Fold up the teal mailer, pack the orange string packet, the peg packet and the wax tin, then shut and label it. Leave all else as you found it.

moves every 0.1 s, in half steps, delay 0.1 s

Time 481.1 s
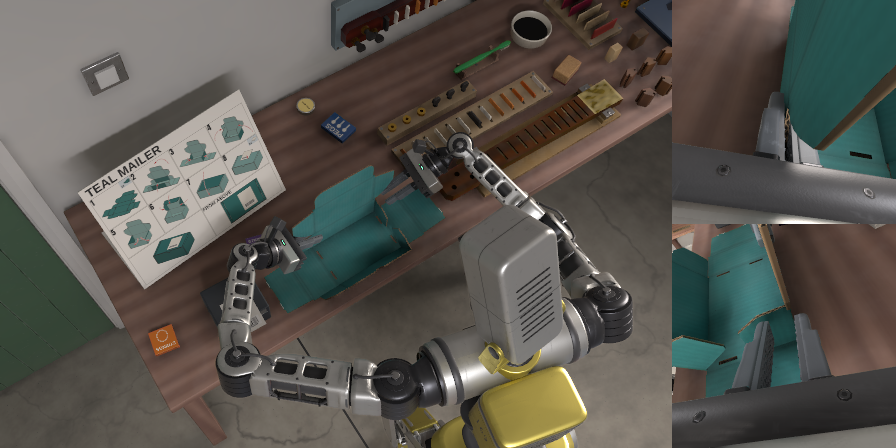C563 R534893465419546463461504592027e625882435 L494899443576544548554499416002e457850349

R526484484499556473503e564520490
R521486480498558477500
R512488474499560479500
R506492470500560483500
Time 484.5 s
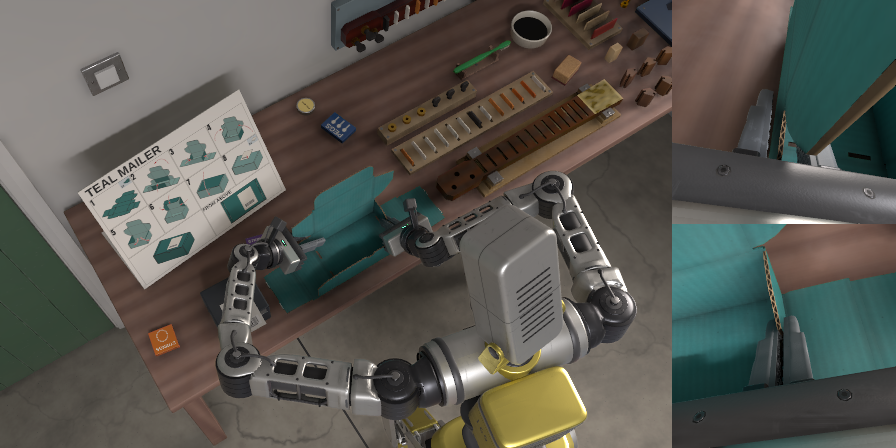C563 R533903455459564564584500554002e621854446 L494899443576544548554500416020e457850348

L446464466493500511500
L439460460490500514500
L443466471489500517505
L451476494489500517500
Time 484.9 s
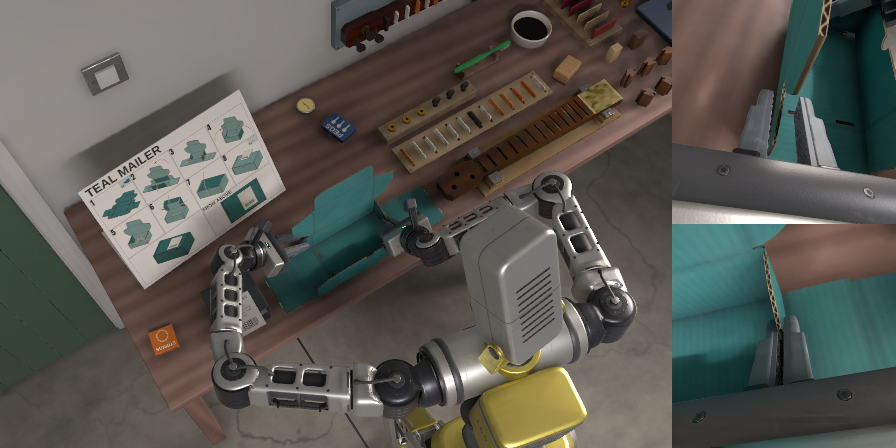C563 R533903455459564565584500554002e621854446 L483892436571553546554500416020e456846342

L458490519488500519504
L465500540485500522500
L481520543486500520500
L504550530493500511500
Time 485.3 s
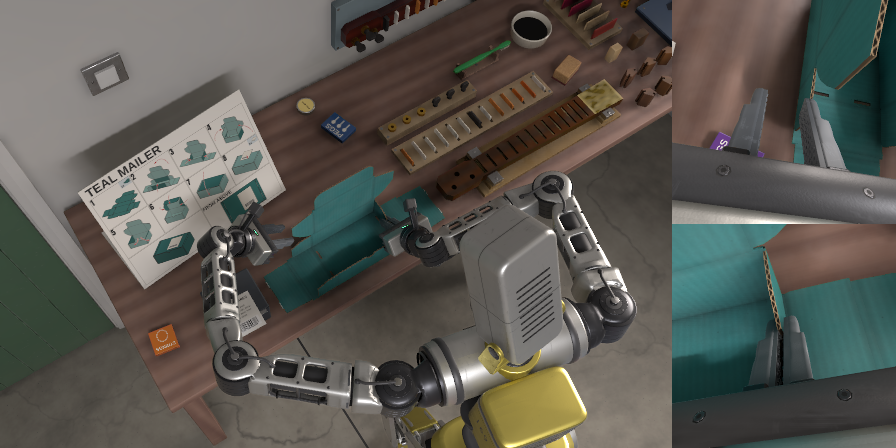C563 R533903455459564565584500554002e622854446 L475890441563567540554500416030e457842347

L522560507
L529536481e496504482
L536508468505500496512e492494460
L540498469512500485500
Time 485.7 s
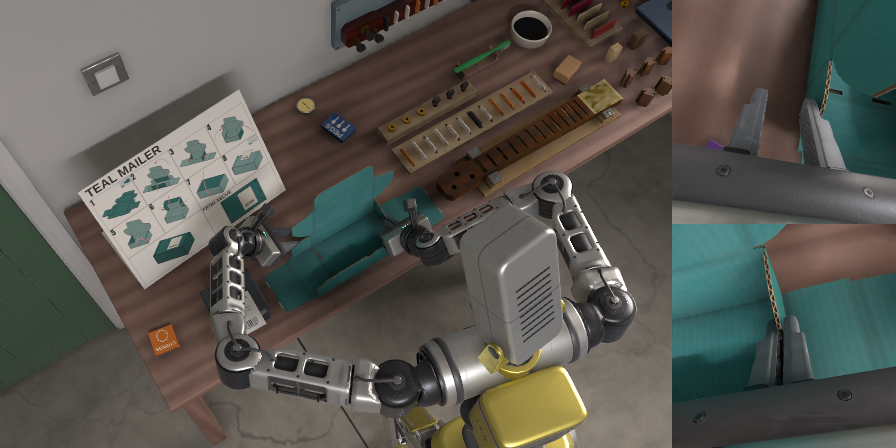C563 R533903455459564565584500554002e622854446 L479899440561569539554500416029e457844351

L548500481515502476510
L555500500517502471500
L558498515518500468492
L551500524518500468500
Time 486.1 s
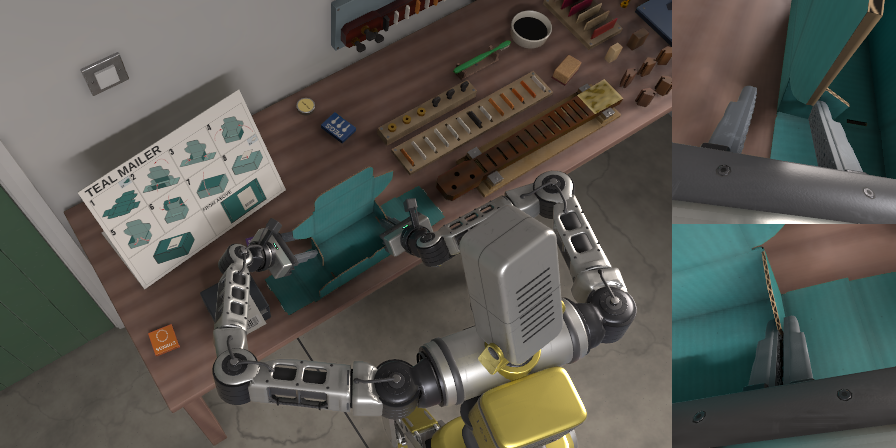C563 R533903455459564564584500554002e622854446 L490899438572553545553500415048e456847344

L535500526517500475494
L519500525
L511498519503500497500
L504498511
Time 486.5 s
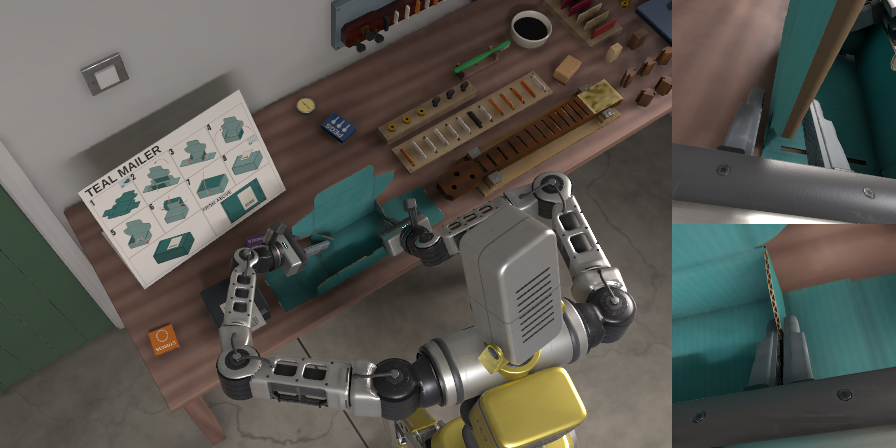C563 R533903455459564565585500553002e621854446 L496899442578538549553500415034e457852348

hold
hold
L500500500500498500466
hold
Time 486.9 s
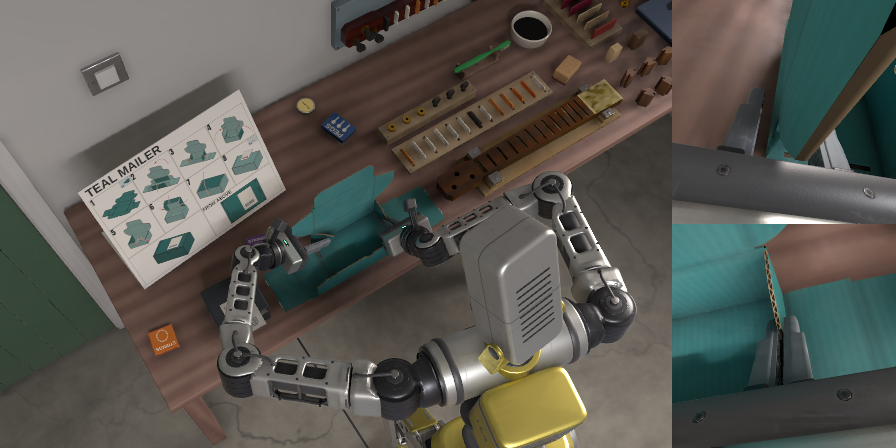C563 R533903455459564565584500554002e621854446 L497899444578538549553500415034e458852349

L500500500500500500500
hold
hold
hold
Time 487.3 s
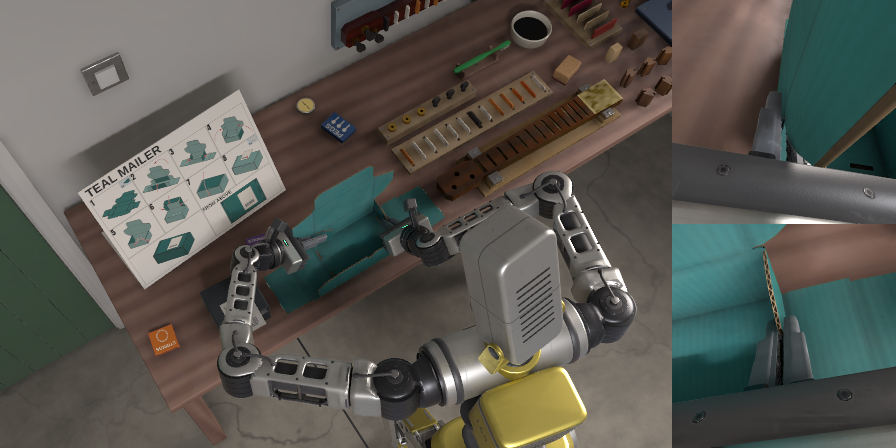C563 R533903455459564564584500554002e622854446 L497898444578538549553500415006e458852349

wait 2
L500502500500498500510
L500502500500498500508
hold
L498500501
L490496495
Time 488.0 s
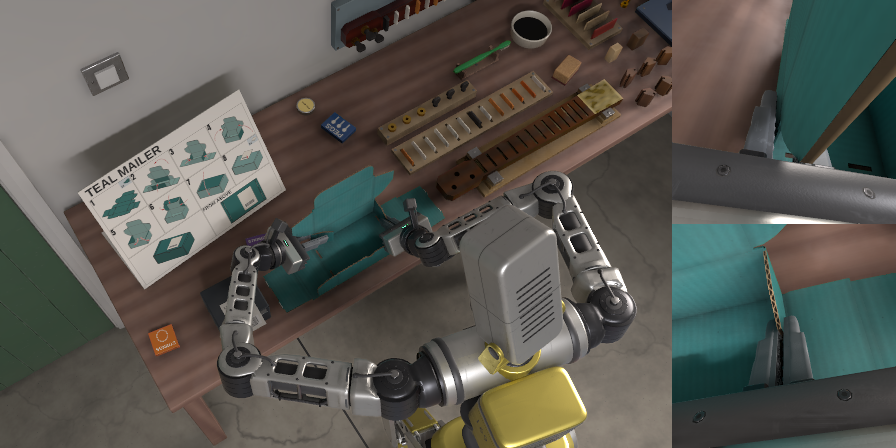C563 R533903455459565565584500554002e621854446 L497899444578538550554500416014e458853349

L473488484
L457480475
L453476470
L462480475
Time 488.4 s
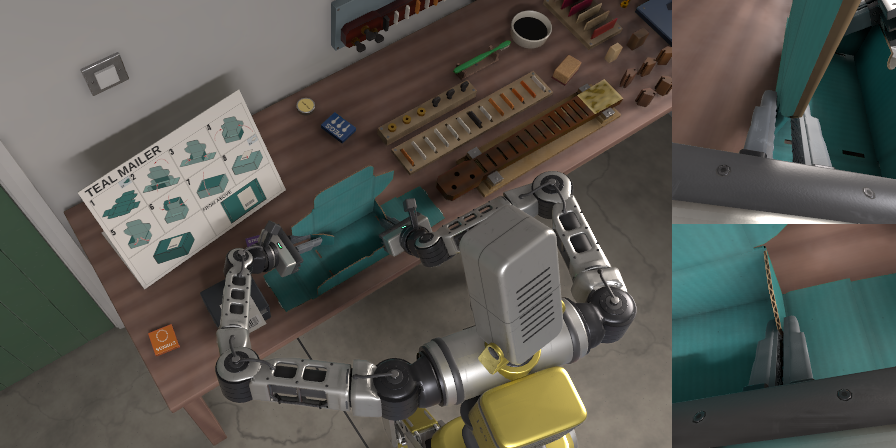C563 R533903455459564565584500554002e621854446 L492897441578538550554500416014e457851346

L481490488
hold
hold
hold
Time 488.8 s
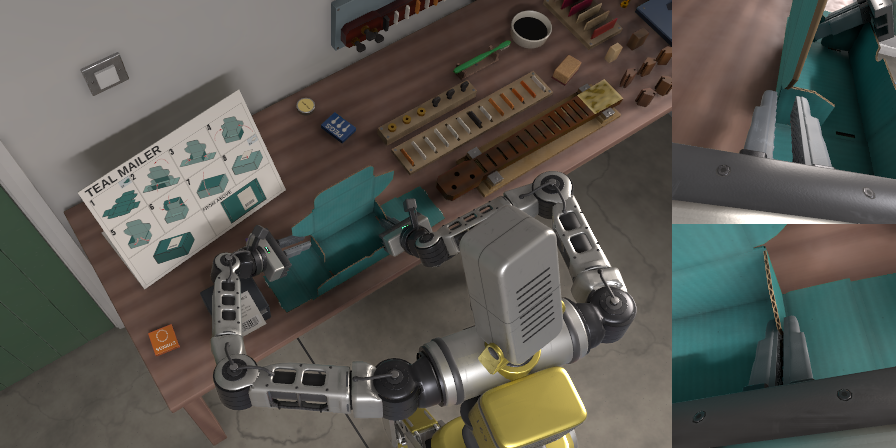C563 R533903455459564565584500554002e621854446 L487894438578538550554500416014e456850343

hold
L502488463493500511514
L506478426486500522516
L519476410485500524500
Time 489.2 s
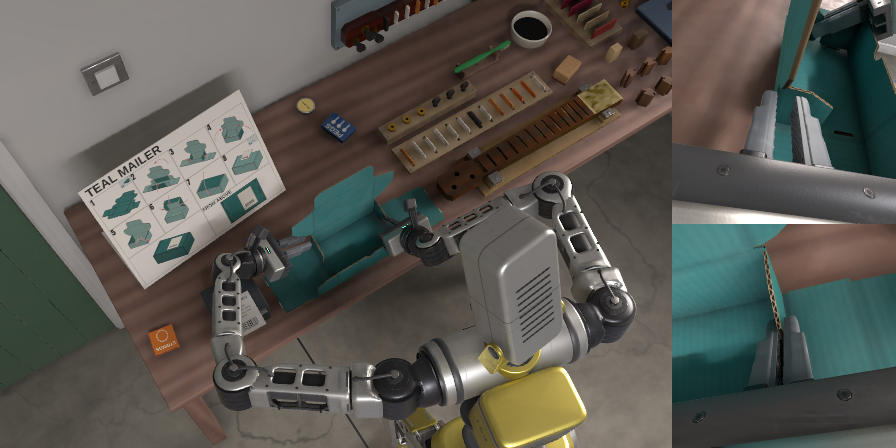C563 R533903455459565564584500554002e622854446 L487893435577541549554500416014e456849340

L534488416485500522500
L544494419486500520500
L549494417486502520500
L554496417486502520500
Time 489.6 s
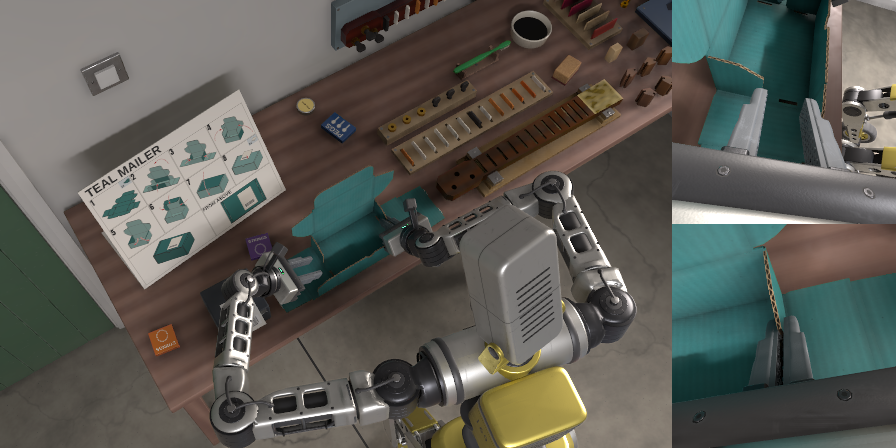C563 R533903455459564564584500554002e621854446 L493890417568558544554500416030e457844322

L550504425488500519500
L534540452
L516572484
L495560517
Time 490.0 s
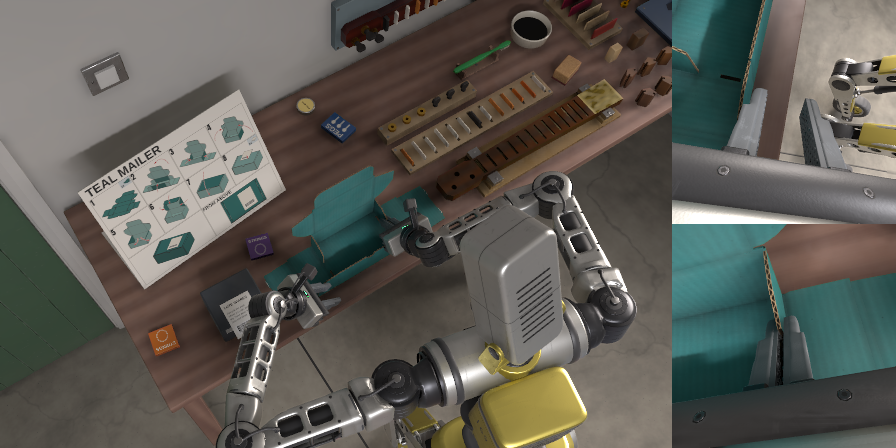C563 R533903455459564565584500554002e621854446 L502890403560569540554501416030e461842310

L484524538500502500512
L486502550501502497500
L497498552504500492518
L516498552507500489500
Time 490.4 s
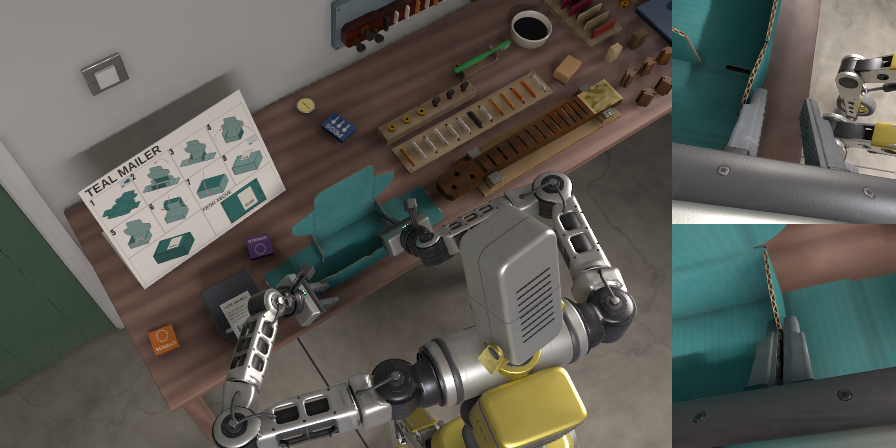C563 R533903455459564565584500554002e622854446 L501900407561569539554500416030e458844318

L534498549509500488509e489504548
L540498541509498488500e493502541
L542500528507500489491
L536502511504500494500
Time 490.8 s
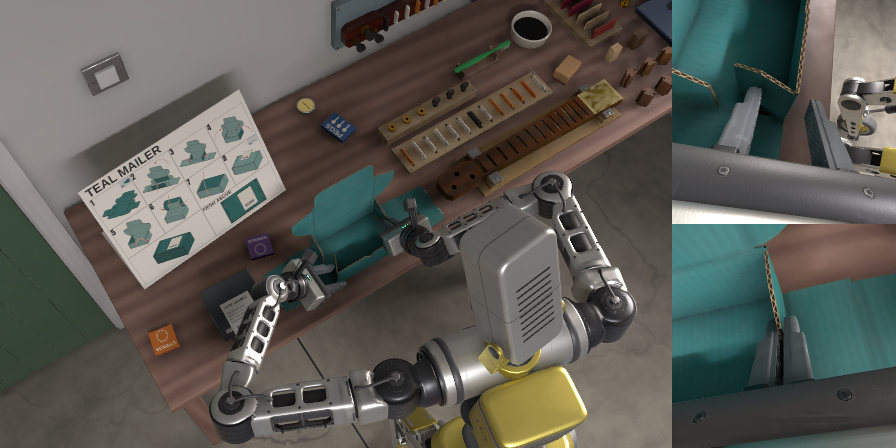C563 R533903455459564565584500554002e622853446 L506900418567561542554500416039e457845327

L529500503
hold
hold
L500500500
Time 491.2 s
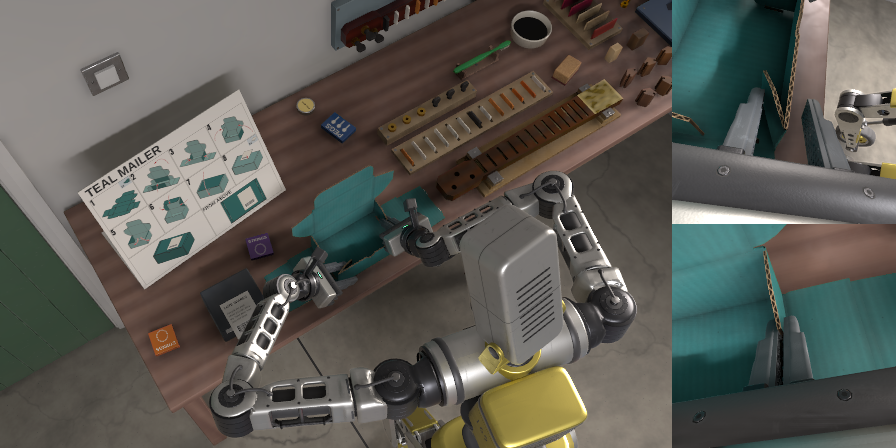C563 R533903455459564564584500554002e622854446 L512900420568559544554500416034e456846329

L500500500500500500466
hold
hold
L501500497
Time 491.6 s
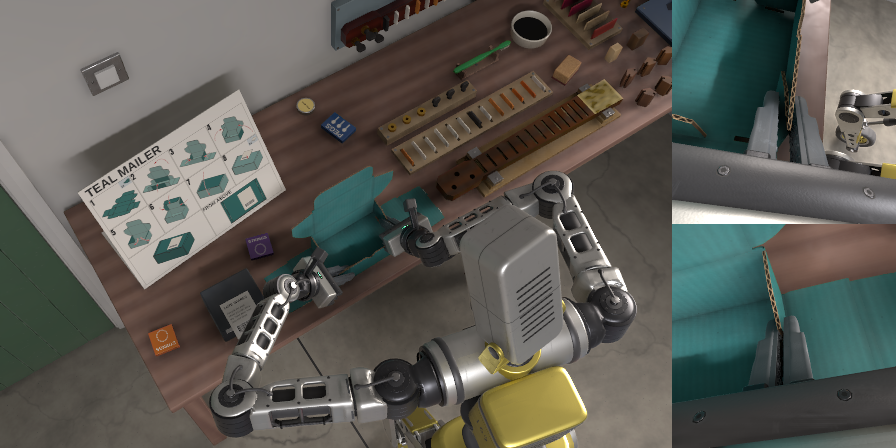C563 R533903455459564564584500554002e622854446 L512900420568559544554500416007e456846329

hold
hold
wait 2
L503500497502504499510
L503500497502504499507
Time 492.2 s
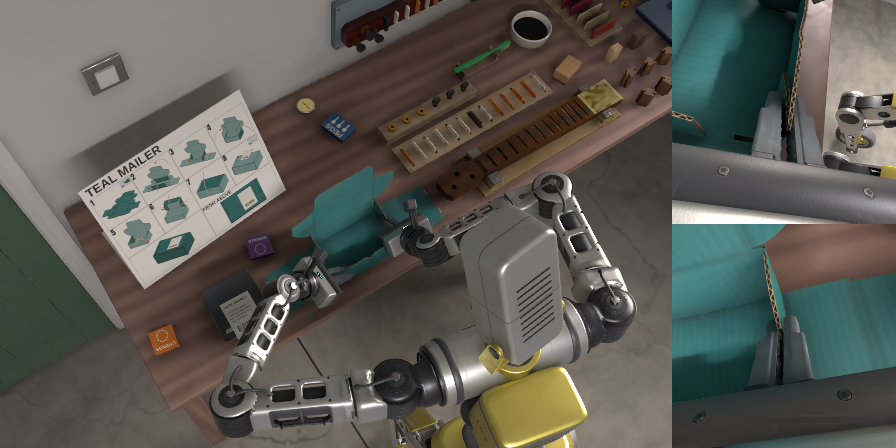C563 R533903455459564565584500554002e621854446 L512900420567559544555500417007e456846329

hold
L500500500500502500500
L492492494
L476478485
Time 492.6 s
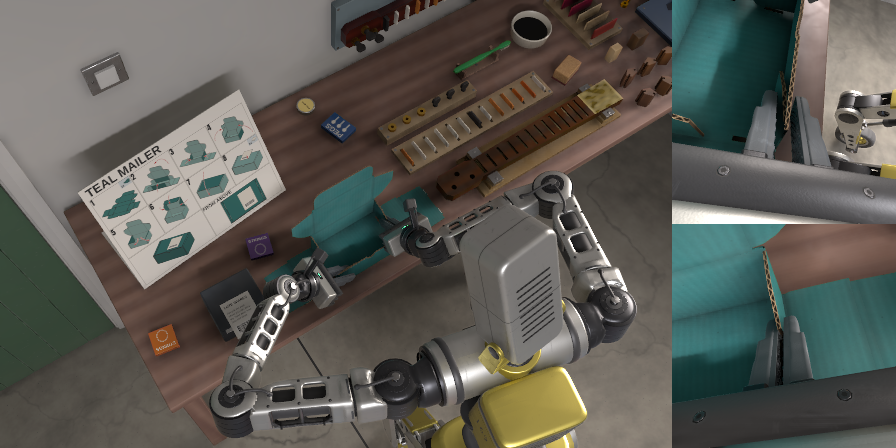C563 R533903455459565564584500554002e622854446 L512900420568559544554500416014e456846329

L462468477
L459464474
L469474479
L484486491
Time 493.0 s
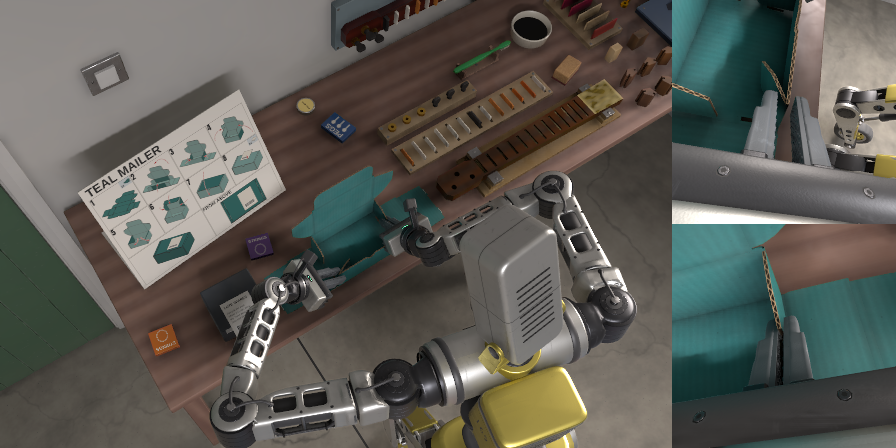C563 R533903455459564564584500554002e622854446 L505894415568559544554500416014e457844322

hold
L500500500
hold
hold
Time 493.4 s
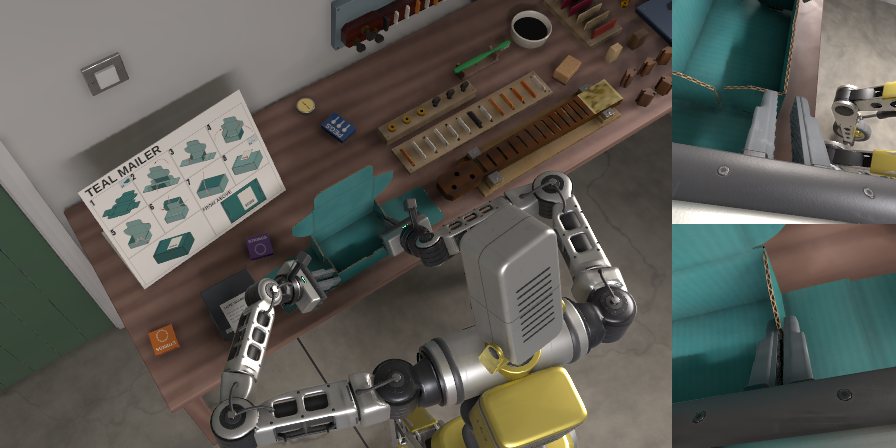C563 R533903455459564565584500554002e622854446 L503892414568559544554500416014e458844320

L478486499480478498497
L459468498461456497495
L449460495454444497500
R500500500499500503500 L451462494456440496500
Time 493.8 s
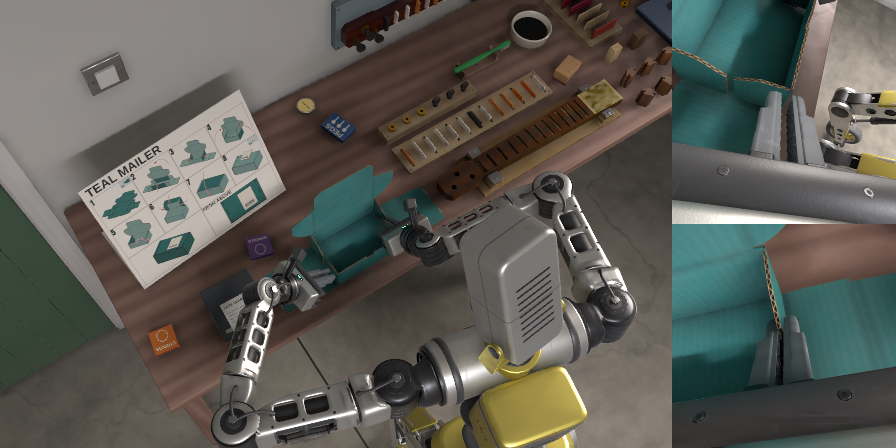C563 R533903455459564565584500554002e621854446 L499889414562564545566489426007e458843318

R503500501495500510500 L451460494460438495500
R503500503490500519500 L449460495464436494493
R505500502486500522500 L449462495466434493500
R506500504486500522500 L447464495468434492500
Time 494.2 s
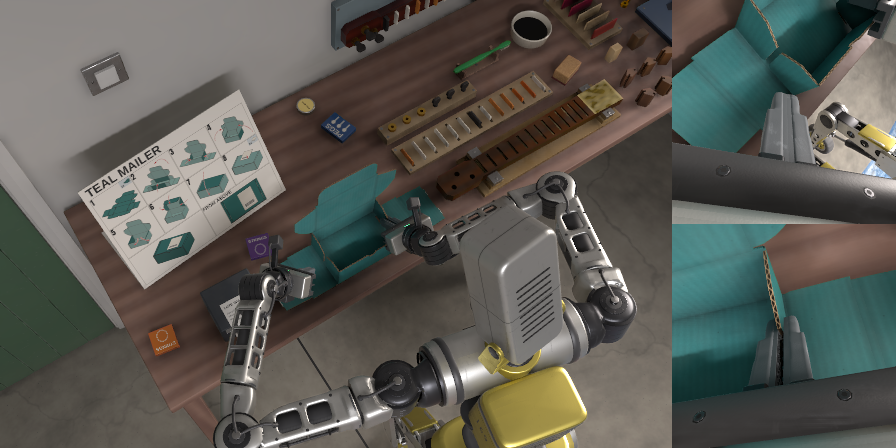C563 R533903455455564562584507554002e625855446 L489881412543576548590470467000e459842314

R505500502486500522500 L445472494472432493500
R503502503485500522500 L442480491476430493500
R503502503485500524500e537514497 L437488488481430494500
R505502502488500521500 L437500488485434495500
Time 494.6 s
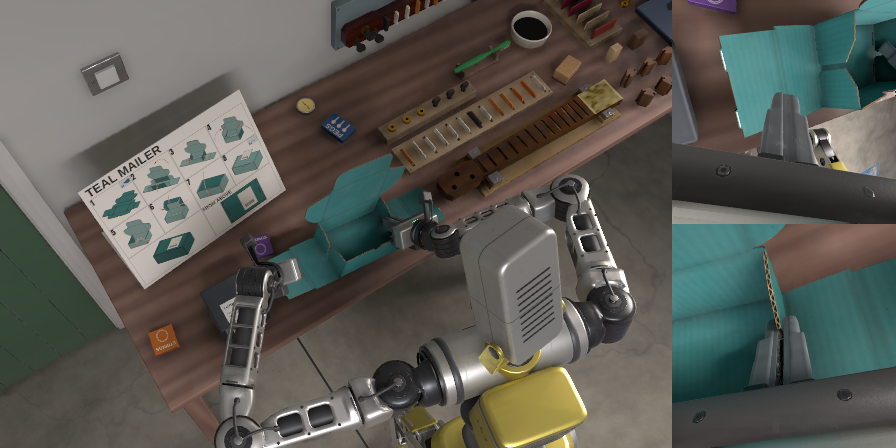C563 R534903456445562555581526552002e633859446 L477875411523585548591464520000e460841314

R503500503492500513500 L454538489490456497500
L478572491e505508485
L511564507
R500500500 L533532520
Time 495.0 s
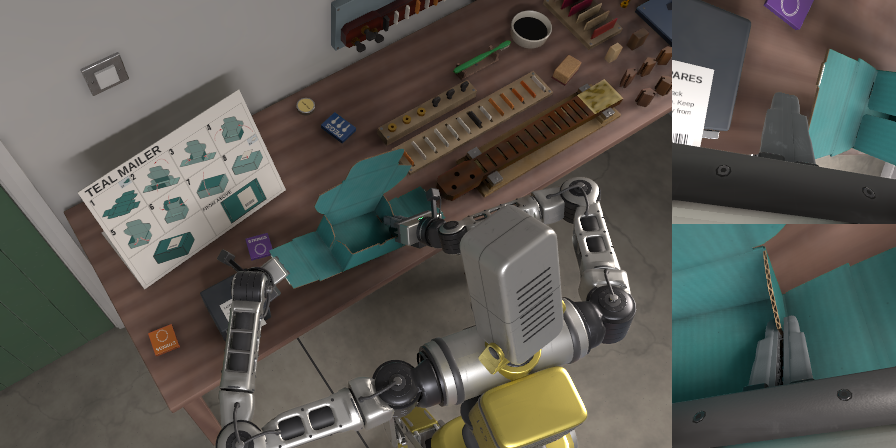C563 R535903456439560551578537550002e638860446 L467882409510588547579464550000e460841311

L530508519
hold
hold
L500500500
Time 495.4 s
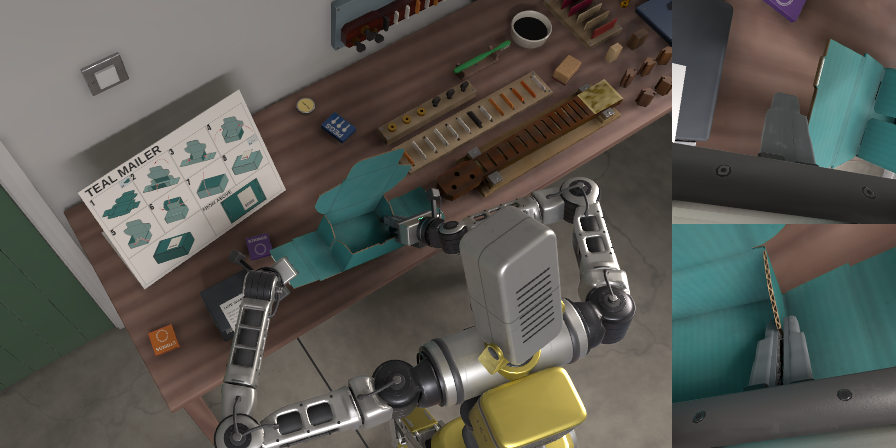C563 R535903456439560552578537550002e638860446 L472886412510588547579464550000e459842314

L503496501
L514474510503500497500
R498500501502500499500 L528452518504500492514
R497500499509500488500 L533458520508500487500
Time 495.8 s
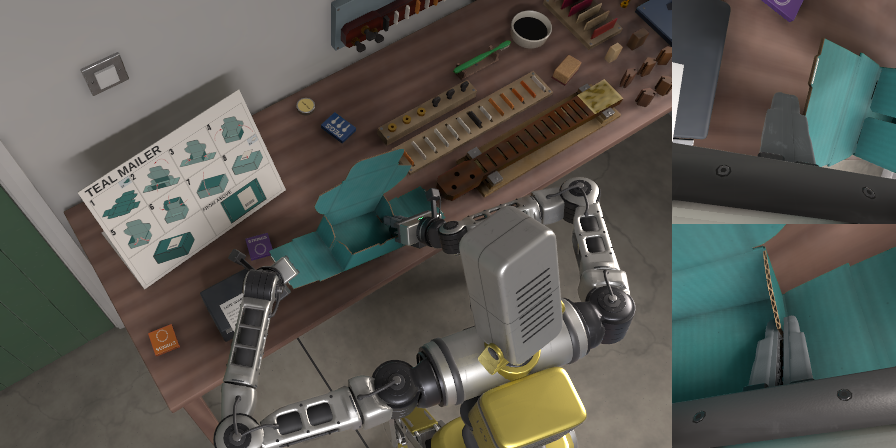C563 R535903456439560552578537550002e638860446 L473884412511587548578463550000e459842315

R494500496515500478500 L533482522512500481531
R492500496514500480500 L528510518515500476500
R495500498509500488500 L522526514518502472516
R497500499504500494500 L519534510519502470500
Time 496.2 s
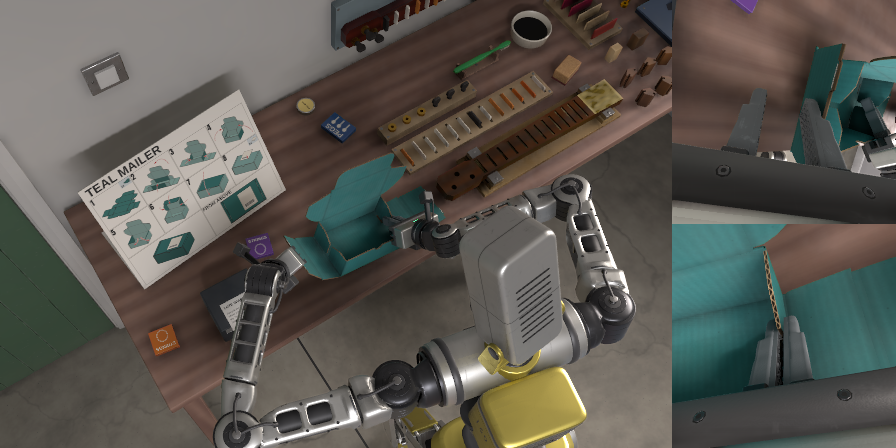C563 R535903456446562556582525552002e632858446 L479878416519582553574452547031e459842315

R495500498503500497500 L519538512519500470504
R497500499504500494500 L531534521517498475500
R496500499507500491500 L547530530514500480500
R496500499509500488500 L552524533510500481500
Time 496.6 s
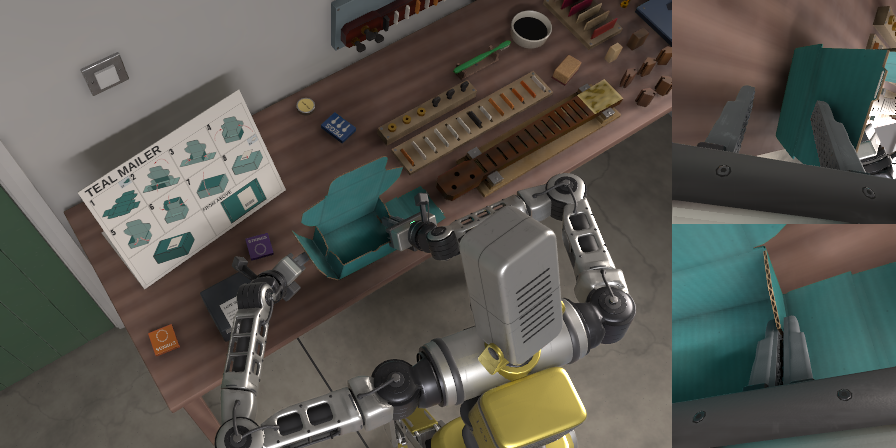C563 R534903456450564559583516553002e629857447 L484886419537567564560430539051e460842312

R496500499509500488500 L544520529509500484500
R495500498510500486500 L538518523509500488500
R497500497510500486500e470482498 L533516520
R499500498507500489500 L532508518498502505500
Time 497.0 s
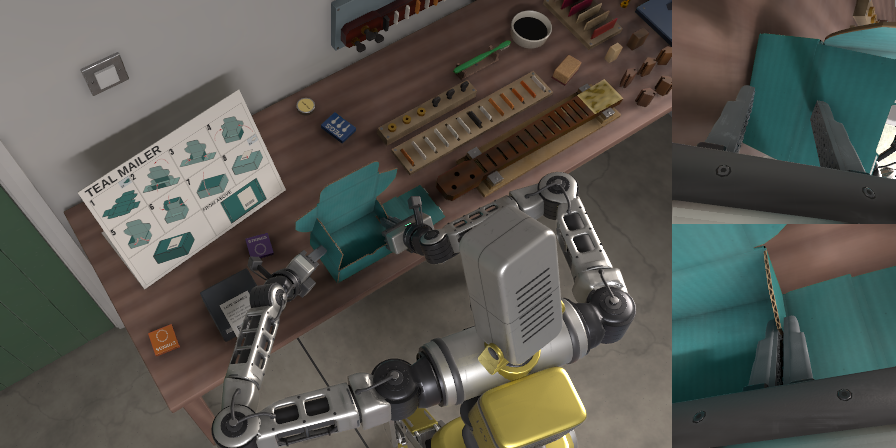C563 R533903455456564563584506554002e624855446 L493891426544558569552421533050e458844318

L536502519490502514500
R495500498 L528502518485500524500
L511506513483498531497
L501508510484496533500
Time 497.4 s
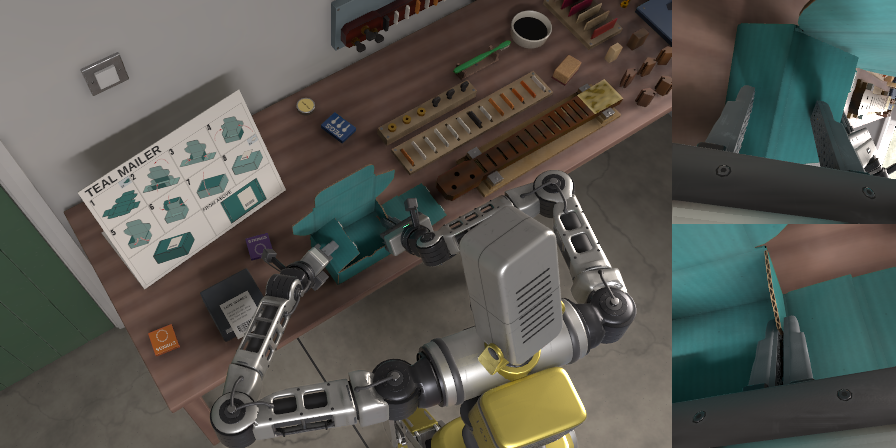C563 R534903455459564564584500554002e622853446 L499892429539565566558427537051e457845325

L497508510485494535500e495494553
L498506511483494536500e495490557
L496506512483496536497
L492512513485496541500
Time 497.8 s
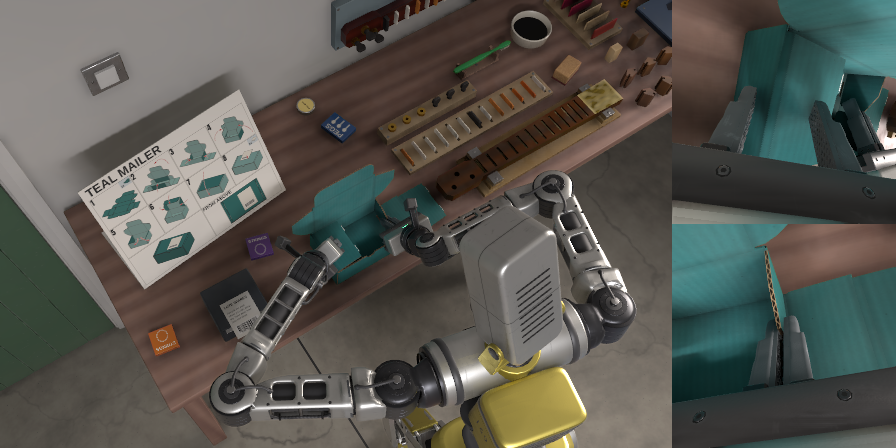C563 R533903455459564565585500553002e622853446 L500893431520579558572448546047e456844335

L491514516486496545497
L486518515487494547500
L483518519489494548495
L478522523498494547500
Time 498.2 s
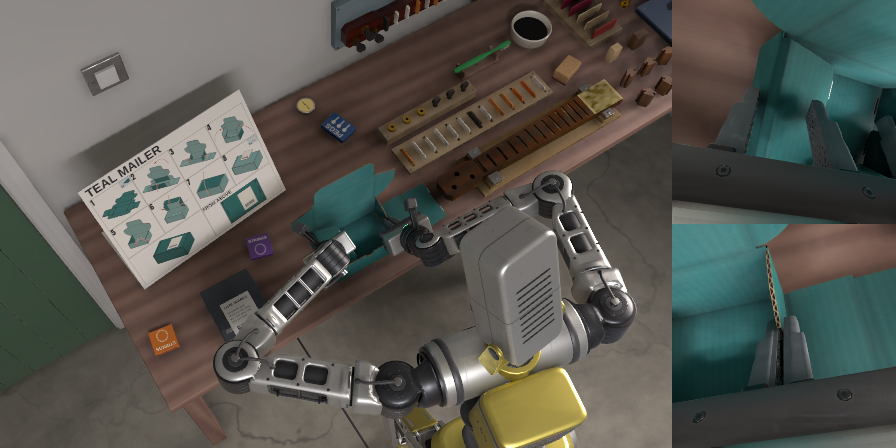C563 R533903456460564565585500553002e621853446 L499895433497586550582473551042e457843350

L476526528506496542497
L475528519504498535500
L479524507495500529488e512504534
L484514497489500517500e507494521
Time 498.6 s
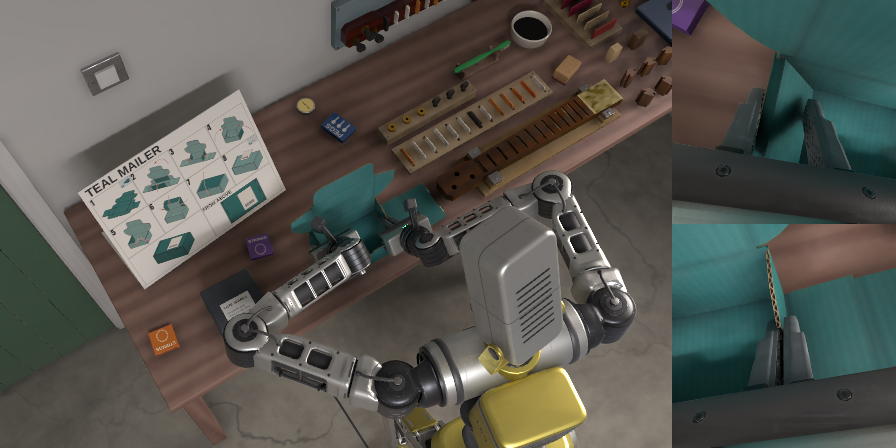C563 R533903456459564565585500553002e621853446 L495900438467580549585502553035e460845363

L490508491489498504490
L488504489492496501490
L492504494496498499497
L493502498
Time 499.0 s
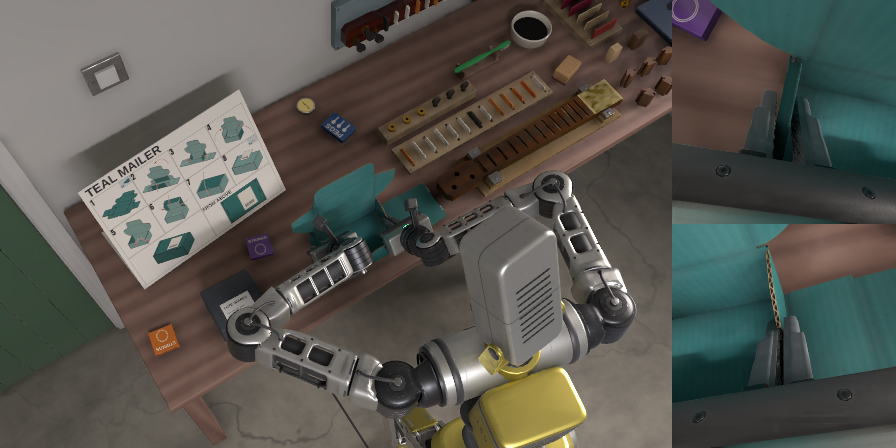C563 R534903456459564565585500553002e622853446 L493901436461581544584511553015e461844364

L493502498500498500500
L496502499506498492500
L498502501512498481495
L498504501510498486500
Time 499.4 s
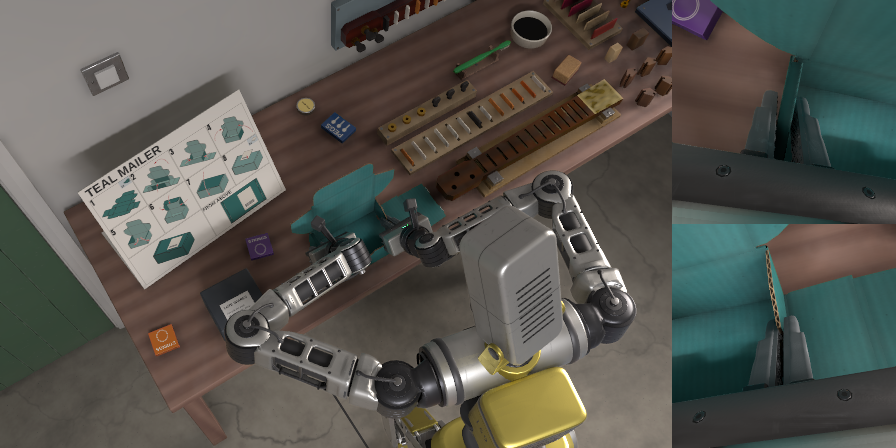C563 R533903455459564565585500553002e621853446 L492901436464582545584508553013e460845362

L496506501
L496514501500498500500
L496526501
L496536501
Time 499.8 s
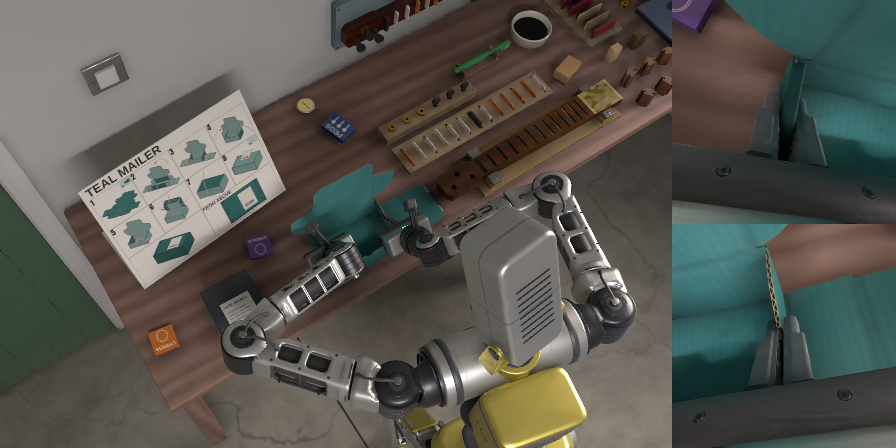C563 R533903455459564565585500553002e621853446 L492902436470582549585500553009e459845358

L496542501
L496540499
L496536499
hold
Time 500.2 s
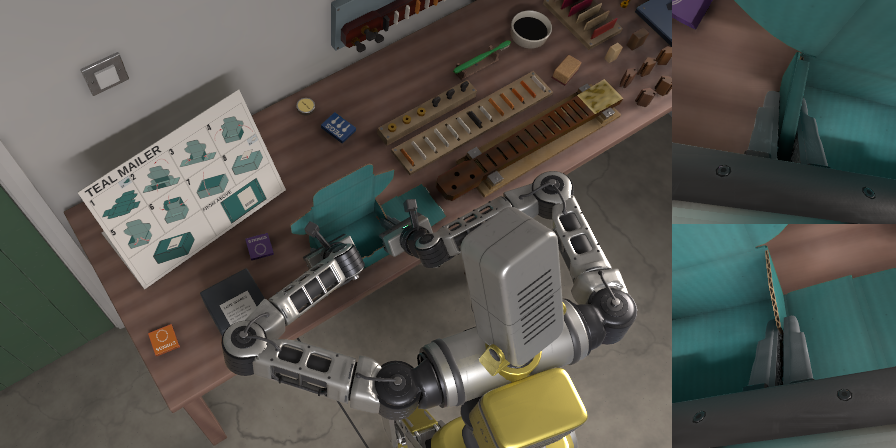C563 R533903455459564565585500553002e621853446 L493904436470582548585499553010e459847359

hold
R498502501500498500514 L496516501503500501496
R501498497 L500502500501500502500
R515476478 L500498500503500501504
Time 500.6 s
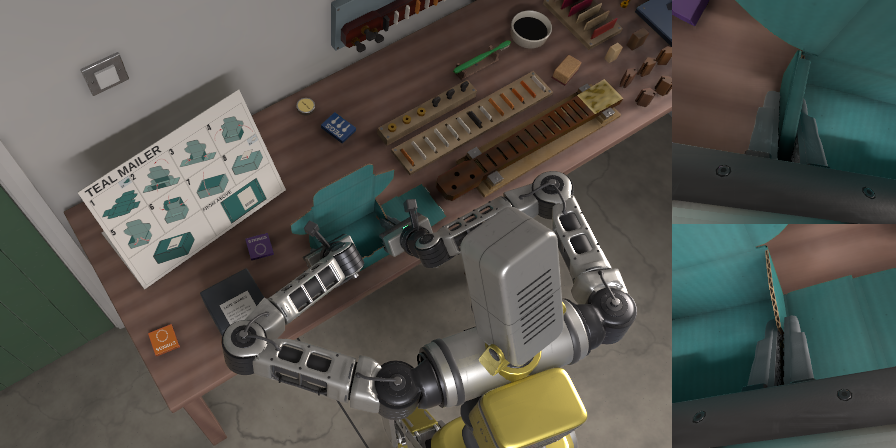C563 R533903455459564565585500553016e621854446 L493904436471583547585500553009e459846359

R530454458
R536444445
R533448448
R521466469
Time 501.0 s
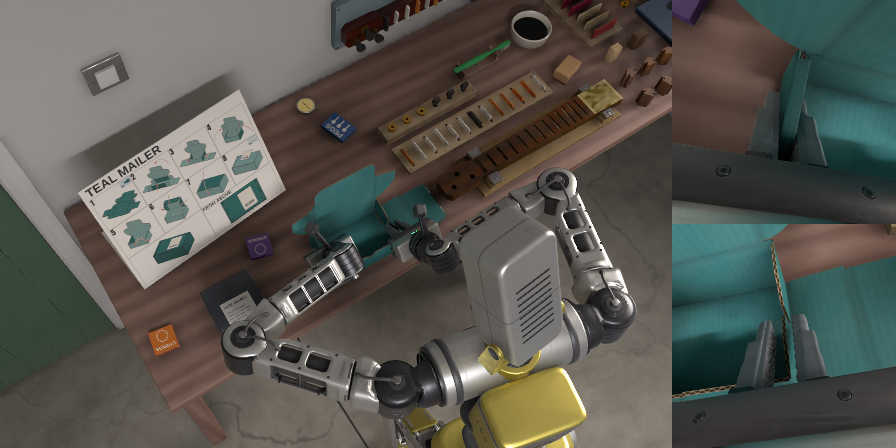C563 R538895447458564565584500554016e623850447 L493904436471583548585499553009e459847358

R509488488
hold
hold
hold
